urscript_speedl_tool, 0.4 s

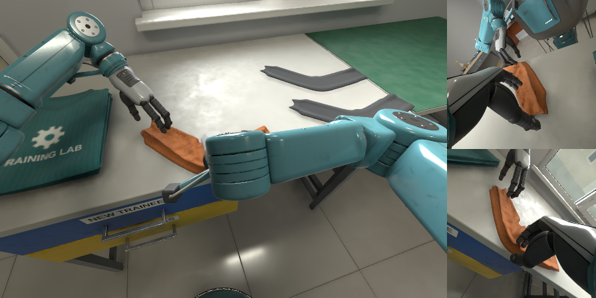R -21 362 229, -2 100 7, -19 -7 98, 27, tips 15 26 124, 21 68 125, 4 67 125. L -199 350 366, 8 100 -4, -87 9 49, 88, tips 15 5 124, 21 -99 125, 4 -98 125. Base. Head 0 52. Camera 1192, 0 79 62, 100 0 0

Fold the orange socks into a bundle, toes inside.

speedl(in_tool([-0.057, 0.042, -0.069, 0.00, 0.06, -0.87]), a=5) # right
rq_move(102) # right
set_thumb([0.000, -0.043, 0.000]) # right
set_index([0.000, 0.042, 0.001]) # right
set_middle([-0.001, 0.041, 0.000]) # right
speedl(in_tool([0.000, 0.000, 0.000, 0.00, 0.00, 0.00]), a=5) # left
rq_move(22) # left
set_thumb([0.000, 0.000, 0.000]) # left
set_index([0.000, 0.000, 0.000]) # left
set_middle([0.000, 0.000, 0.000]) # left
set_base([0.000, 0.000, 0.000])
set_head([0.00, 0.00])
